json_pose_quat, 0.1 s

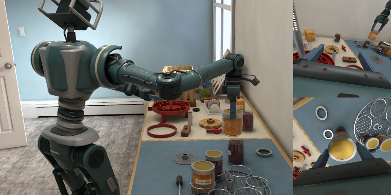R 284 -647 225, 0 1 -100, -90 -44 -1, 83. L 502 -142 170, 26 -96 -9, -97 -26 0, 108. Base. Camera -971 -1241 699, 74 61 -28, 63 -78 -5
{"right": {"position": [0.284, -0.647, 0.225], "rotation": [0.006, -0.849, 0.529, 0.003], "gripper": 0.083}, "left": {"position": [0.502, -0.142, 0.170], "rotation": [0.410, 0.586, -0.450, 0.534], "gripper": 0.108}, "base": [0.000, 0.000, 0.000]}

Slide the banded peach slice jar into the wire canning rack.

{"right": {"position": [0.251, -0.695, 0.223], "rotation": [0.005, -0.818, 0.575, 0.002], "gripper": 0.073}}
